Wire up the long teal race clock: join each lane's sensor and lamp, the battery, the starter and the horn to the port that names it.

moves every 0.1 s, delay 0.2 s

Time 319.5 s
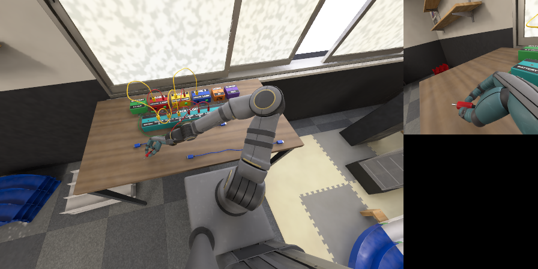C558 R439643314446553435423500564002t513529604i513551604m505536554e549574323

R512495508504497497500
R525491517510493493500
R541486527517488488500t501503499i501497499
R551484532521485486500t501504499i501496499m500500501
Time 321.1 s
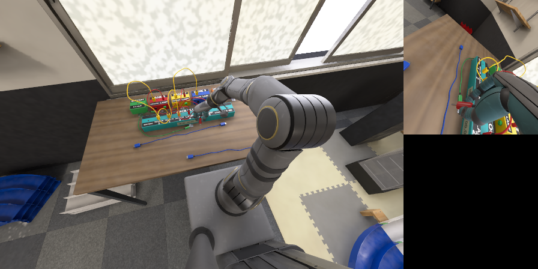C558 R501628353499600502400499509002t513530604i513550605m506538553e536545284

R556490538528484501500t501507498i502492497
R548492540525486502500t501504499i501495499
R533496544519489502500t500503499i500497499m500499501
R517501547514492502500t500504499i500496499m500499502
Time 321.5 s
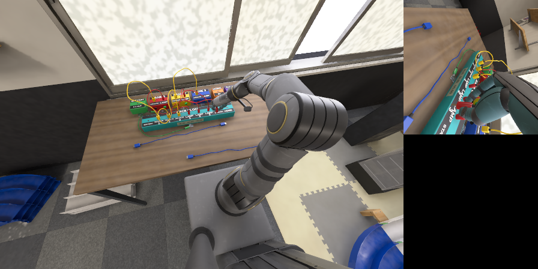C558 R521624366495593535401499488002t513530604i514550605m506538553e541546285

R499506550508495501500t501505498i501494498
R487508551505498501500t501507498i501493498
R479510552t501508498i501492498m500501499
R476511553t501509497i501491497
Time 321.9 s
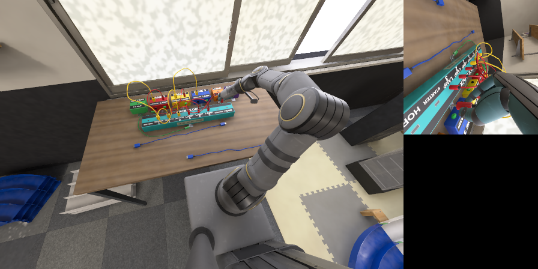C558 R526624383489587548402499478002t513529604i513551605m506537554e553552294

R474511553t501510497i501490496
R474511552i502490496
R474511548
R474512543
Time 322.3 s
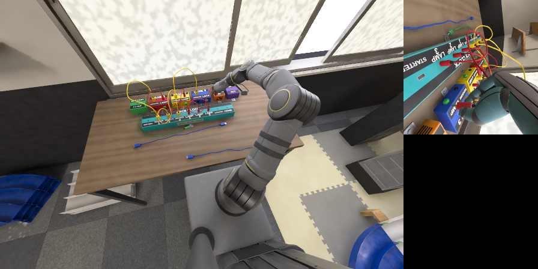C558 R518628401488586549402499478002t513530604i513550605m506538553e555562309

R475513534
R475513524
R478512514
R483510507
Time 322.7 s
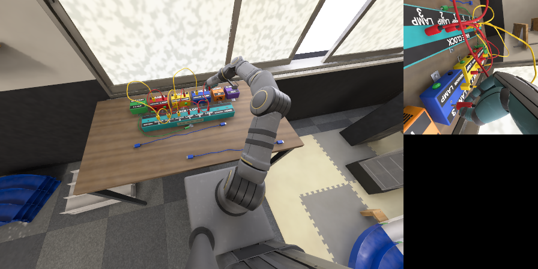C558 R510632414488586549402499478002t512530604i514550605m506538553e550574322

R490506503t501509498i501492498
Rt501505499i500495499
Rt501504499i500496499m500499501
Rt501505499
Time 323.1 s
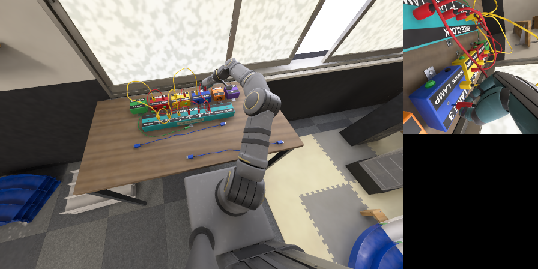C558 R505636417488586549402499479002t512530604i514551605m506538553e547579326

Ri501495499m500499502
hold
hold
R500500500
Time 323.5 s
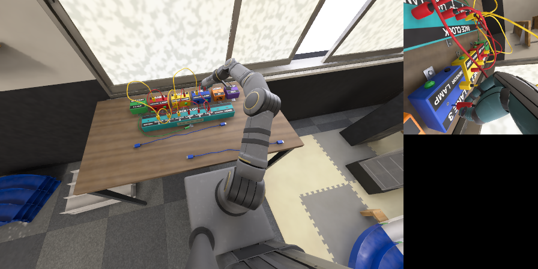C558 R505636417488586550402499479002t512530604i513551605m506537555e547579326

hold
hold
hold
hold
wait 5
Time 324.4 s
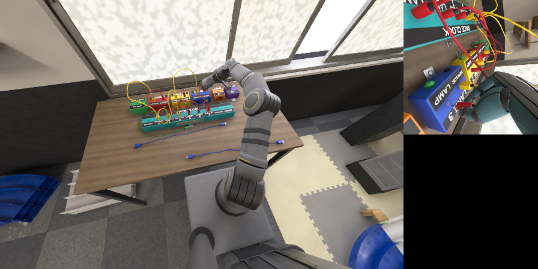C558 R505636417488586550402499479002t512530605i513551606m506537555e547579326

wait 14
R500500500498500500500t501506498i501493498
R501501500493500499500t501507498i501492498
R501502500490500499500
R501503500491500499500
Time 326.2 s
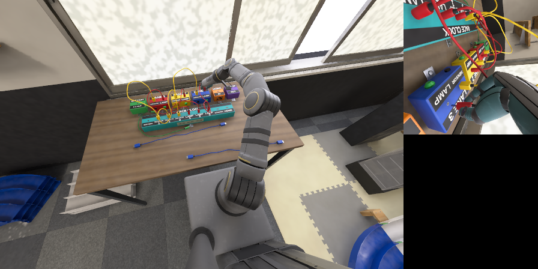C558 R505636417488587549402499479002t512530604i514551606m506537555e546579327

R500503500
R500503500m500501499
R500504500
R500505500
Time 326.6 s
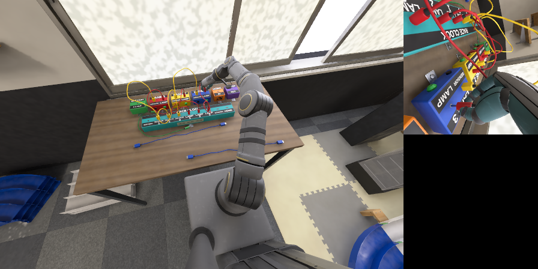C558 R505637417489591541402498479002t512530604i514551606m506537555e544583329

R500505500
hold
R501502500t502508498i501491497
Rt502510497i501490496
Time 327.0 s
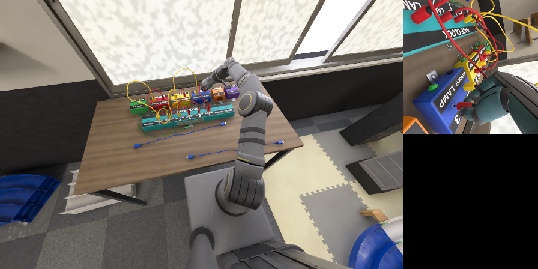C558 R505638417489591541402498479002t512530604i514551606m506538554e544583330

Rt502511496i501488496m500500499
Rt502513496i502487496
Rt503514495i503486495
R501502500
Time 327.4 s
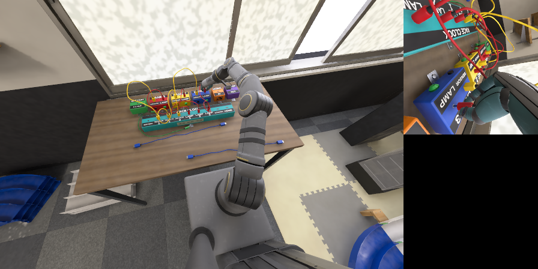C558 R505638417489591541402498479001t511530604i513551605m506538554e544583330

R501504500i502486495
R501505501t503513496
R501506501
R501506501
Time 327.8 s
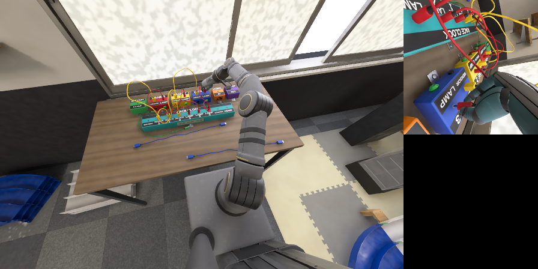C558 R505639417489591541402498479001t511531604i514550606m506538553e544583330

R501506500
hold
hold
R501504501
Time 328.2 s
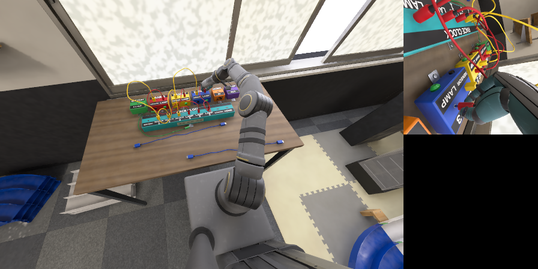C558 R505639417489591541402498479001t511531604i513550605m506538553e544584330

Rt503513496
hold
R501505501500500501500t503518493i503482493
R501508501499501503500t505527487i505473486
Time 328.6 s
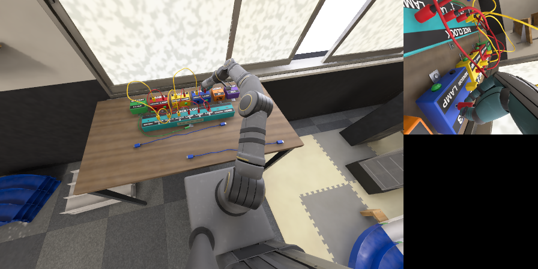C558 R505639417489591541402498479001t511531604i513550605m506538553e544584330

R502511501499502506500t506532483i507469482
R503513501498503507500
R503516501498504507500
R503518502498503506500
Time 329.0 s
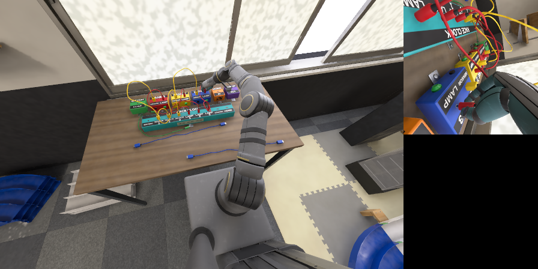C558 R505640417485590541402493480000t509532604i513550605m506538553e545584330

R502519502498502504500
R502517503
R502513503499501500500
hold
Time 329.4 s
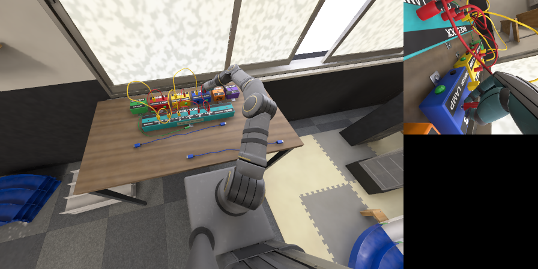C558 R506642417480589540402486483000t503534602i513549605m506538553e548586330

hold
hold
R501505502500500500500t514526487i506471484
R500501500t513516494i504481491m500500502
R500500500t511498501i501497499m500499506
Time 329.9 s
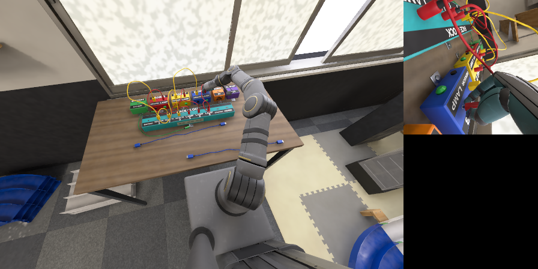C558 R506643417479589540402485484000t502535602i514549605m506538553e548586331

Rt509489502i499507500
R500498501503499498500t510489502i499508501
R499493501506498498500t508490501i499508500m499500502
R499490501508497497500t507491501i500504500m499500503
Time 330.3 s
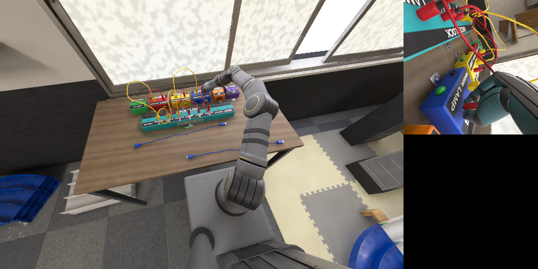C558 R506642416479589540403485484003t508529603i513551605m506537558e549585329

R498489500508497498500t503496501i500501500m499500504
R499492500505498498500t499501500i500499500m500500504
Rt498503500m500501504
hold
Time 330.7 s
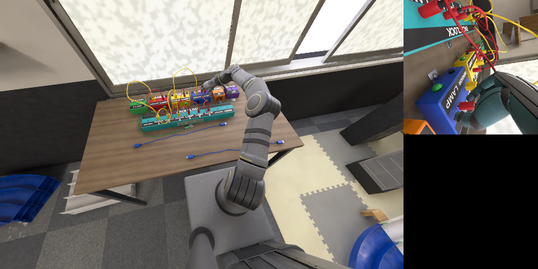C558 R505640417481587546403489480016t515519604i513558605m505536561e550583328

Rt499501500
hold
Rm500501500
hold
Rm500500499
hold
Rm500500499
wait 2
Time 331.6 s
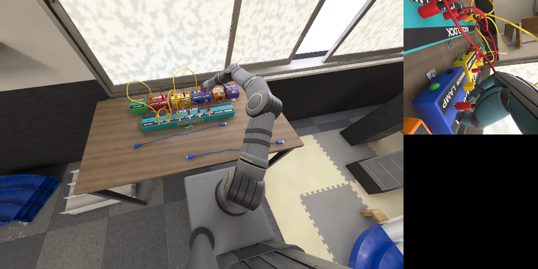C558 R505639417481586548403490479013t513522605i513557605m505537563e550582327

hold
R500499500501499500500t500505500i500496500
hold
Ri500496500
Rt499504500i500496500
Rt499504500i500496500
Rt500504500i500501500
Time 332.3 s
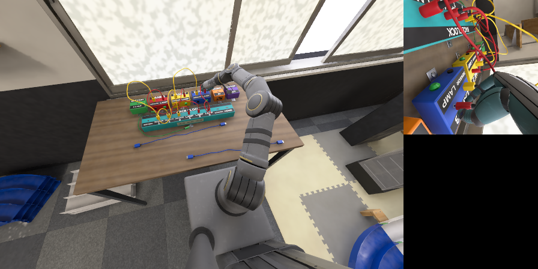C558 R505639417480585548403490478006t513526605i513553605m505537563e550582327

Rt500502500i500499500
R499499500t501506498i501493498m500500499
Rt501511496i502487496m500500497
Rt502515494i503484494
R500499499m500500497
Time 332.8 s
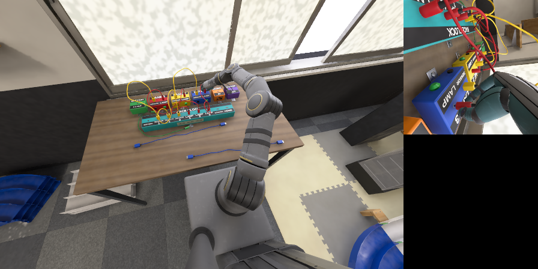C558 R505639417480585548403490478003t513529605i513551605m505537563e550582327

Rm500500497
hold
Rm500500497
hold
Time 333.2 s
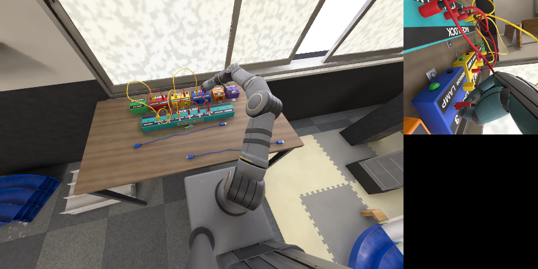C558 R505639417481585548403490478001t513530604i514550605m505537559e550582327

hold
Rm500500498
hold
R500498499
Rm500500498
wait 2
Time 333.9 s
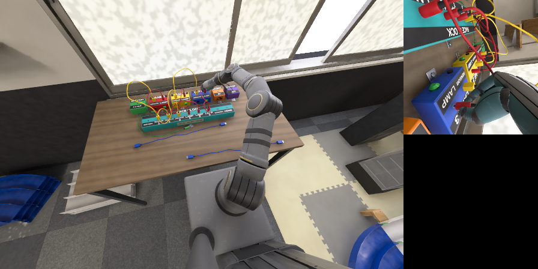C558 R505639417481585548403490478001t513530604i514550605m505537555e550582327

R500501499500501502500t502523490i503478490
R501503500499502503500t504533482i506468481
R501505500499502504500t505534481i506468480m500501500
R502506500499502504500
R502508500499502504500t507534481
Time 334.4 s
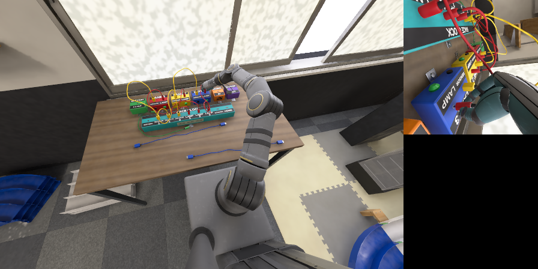C558 R505639417480585548403489479000t512530604i514549605m505537553e550582327

R502509500499502504500i507468480
R502511501499503504500
R503512501499502504500
R502512501
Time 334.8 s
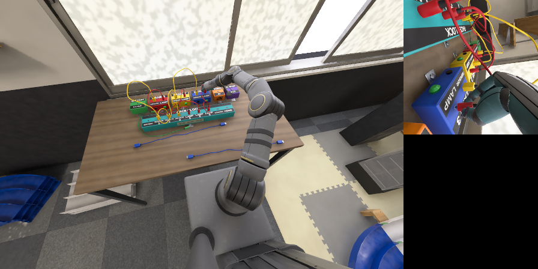C558 R505640417476584548403483482000t508531603i514549605m505538553e552583327

R502512502499501501500
R501512502
hold
hold
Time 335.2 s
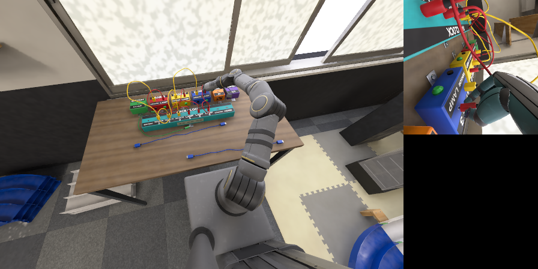C558 R505641417474583548404479483000t503533602i514548605m505538553e554584327

hold
hold
hold
hold
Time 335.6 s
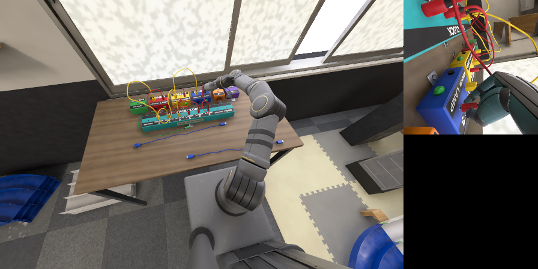C558 R505642417474583548404479484000t502534602i514548605m505538553e554584327

hold
hold
hold
hold
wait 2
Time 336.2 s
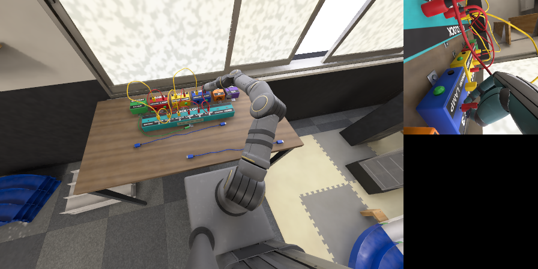C558 R505642417474583548404479484000t502534602i514548604m505538553e554584327

R501504501t514529485i506470481
R500500500500500500500t513518493i504480490m500499502
R500499500t511500501i500498499m500497505
R500499500t509490502i499509501m500499508
R499498501500498496500t510490502i499510501
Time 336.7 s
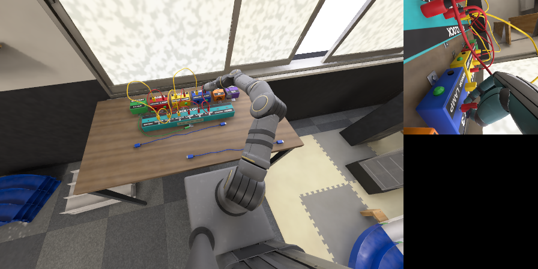C558 R505641416474584548404479484000t501533602i514547604m505538553e554584327

R499495502501497493500t509491501i499509501
R498492502501496491500t504495501i499503500m500500503
R499492502501496491500t501499500m500501503
Rt499501500i500499500
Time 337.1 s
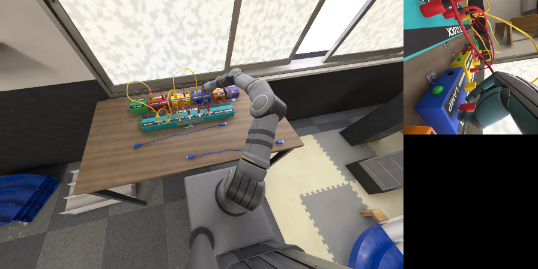C558 R505641416475584548403482482012t512523604i513557605m505536561e553583326

hold
R500498500500500499500
Rt499500500
hold
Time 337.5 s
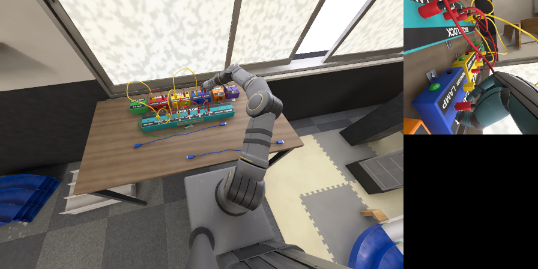C558 R505639417480585548403489479013t513522604i513557605m505537563e550582327

Rt499502500i500497500m500500499
Rt500504500i500495500
R500500500500500499500t500504500i500495500
Rt500504500i500494500
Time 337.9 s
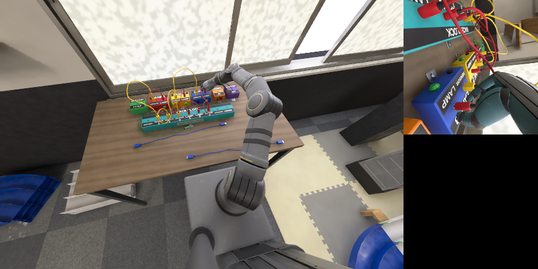C558 R505639417481586548403490479012t513522604i513557605m505537563e550582327

Rt500504500i501494500
Rt500504500
Rt500504500i500500499
Rt500503499i501493498
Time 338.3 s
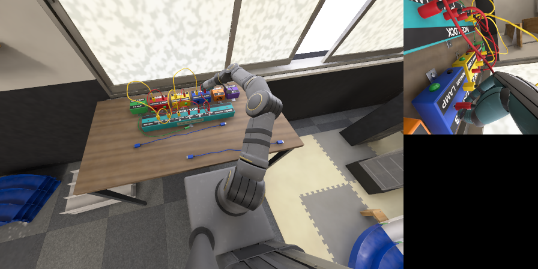C558 R505639417481586548403490479004t513527604i513551606m505537562e550582327

Rt501509497i502487496m500500498
Rt501514495i503482494m500500497
Ri503482493
Rt501514495m500500497
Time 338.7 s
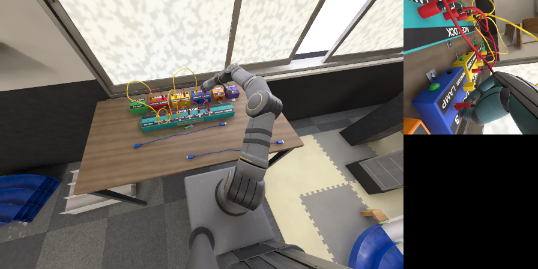C558 R505639417481586548403491479002t513529604i513549606m505537561e550582327

hold
Rm500500497
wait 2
Rm500500498
hold
R501500500
Rm500501498
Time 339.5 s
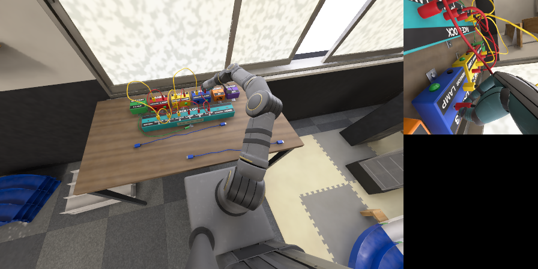C558 R505639417481586548403491479002t513529604i513549606m506537555e550582327

hold
hold
R501503500500501502500t503523490i505475488
R502505500499502504500t505533482i508466479
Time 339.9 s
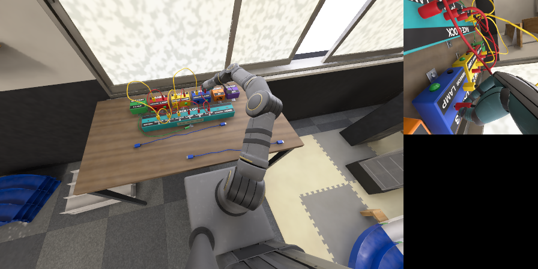C558 R505639417481586548403491479002t513529604i513549606m506538553e550582327

R502508500499503505500t505534481i508465478
R502509501499503505500
R502511501499502505500i508464477
R503513501499502505500
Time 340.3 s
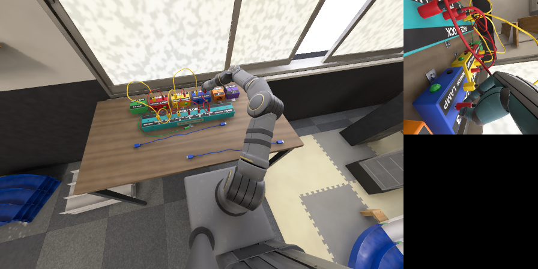C558 R505640417479585548403486481000t511531604i513549606m506538553e551582327

R503514501499502504500
R502514501
R501510502499501501500
R501510502
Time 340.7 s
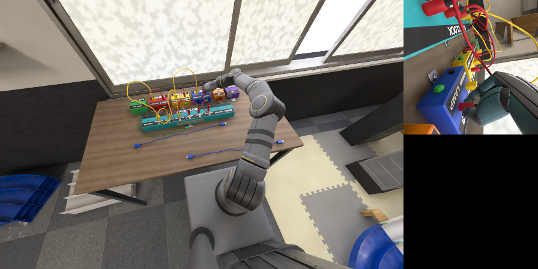C558 R506642417475584548403480484000t508532603i513549606m506538553e553584327

hold
hold
R500504501t509528486i507466480
R500499500t508516494i504478490m500498503
R500497500t506497501i500499498m500499507
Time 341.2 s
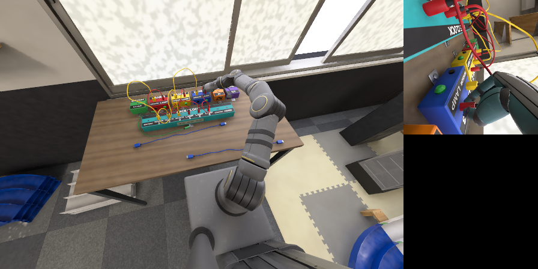C558 R506642417474584548403479484000t507533602i513550606m506538553e554585328

R501496500t506488502i499509499m500499508
R505492496t506487501i500510499
R510485490t504489501i500509500
R516479480t501496500i500503500m499501503
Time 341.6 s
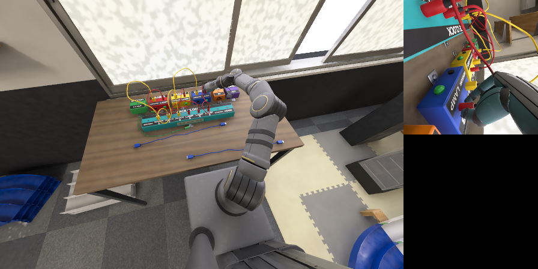C558 R506641416475584548403480484004t510528604i513552605m506536559e554584326

R521475472
R525474462t499501500i500499500m500501501
R528476454t499501500
R529479447m500500499
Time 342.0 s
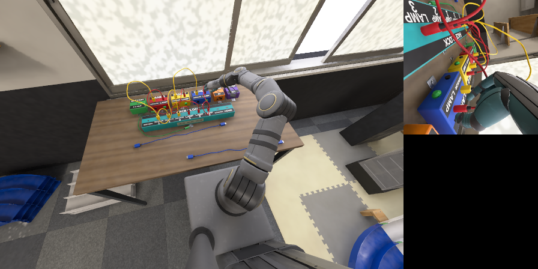C558 R510636411475584548403480484017t514519604i513560605m505537563e558577321

R530481442
R530482440499499500500
R530483439499498500500
R528485439497496500500
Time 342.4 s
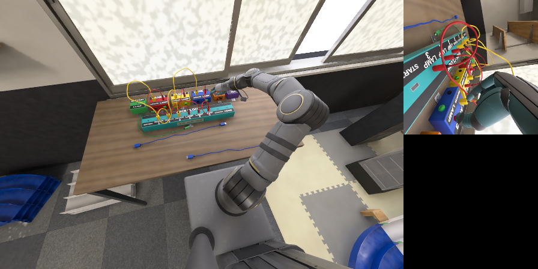C558 R520628394475584548403480485016t513520604i513559605m505537563e563564306

R525488439495492499500
R520494440491486497500
R515499442488480495500
R510504444485474493500
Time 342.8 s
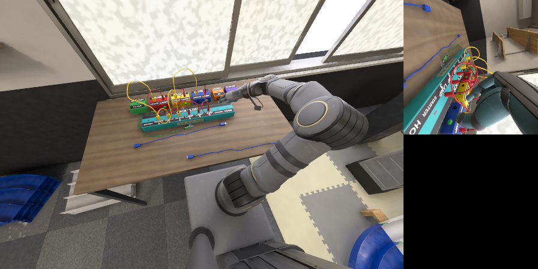C558 R530622373474585546404480482016t513520604i513559605m505537563e561554289

R506508446483471491500
R504510450482468488500
R502511453482467486500
R500511458483467484500
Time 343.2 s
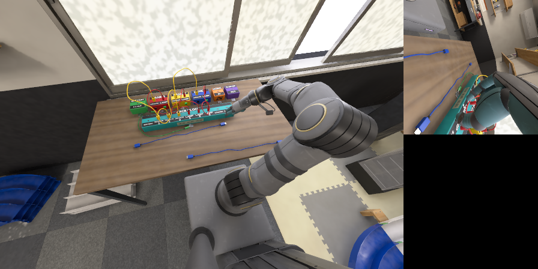C558 R533623353471592526410483460016t513520604i513559605m505537563e557551285

R498512462485467483500
R495512469487467482500
R494512474488467481500
R492512482490468480500
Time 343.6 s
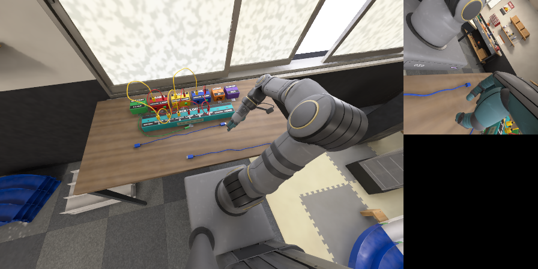C558 R534628337483599498428487432016t513520604i513559605m505537563e554551288

R490512488492469480500
R488512496494469479500
R486513502495469479500
R485513510497469478500
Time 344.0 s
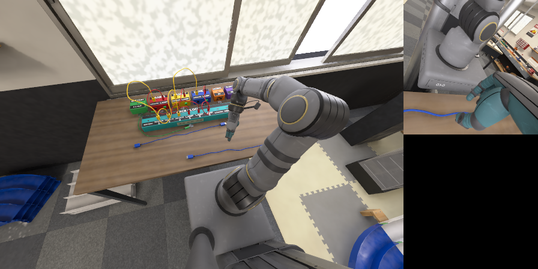C558 R532632329509598484455490411016t513520604i513559605m505537563e552552294

R483513516500470479500
R482513523502470479500
R481514528504470479500
R480514533505470479500
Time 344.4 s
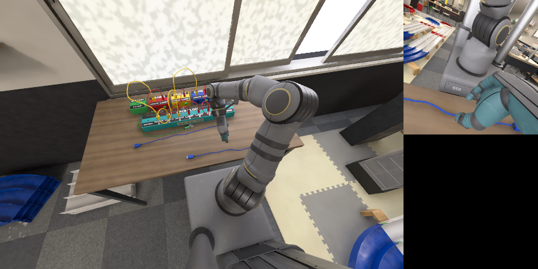C558 R528636331539592489488493401016t513520604i513559605m505537563e548557307

R479514537507470480500e459524529
R479514540509471481500e453520521
R480513541510472482500e450516512
R483511537510475485500e454512506
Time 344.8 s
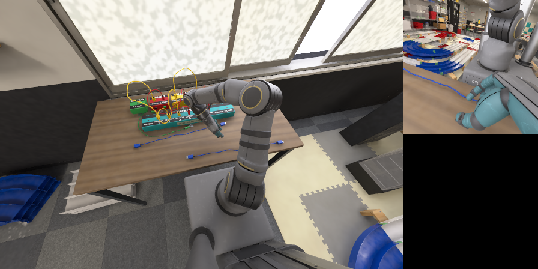C558 R523641342560579510522496403016t513520604i513559605m505537563e537566319

R486509531508480488500e463509501
R492505520506487493500
hold
hold
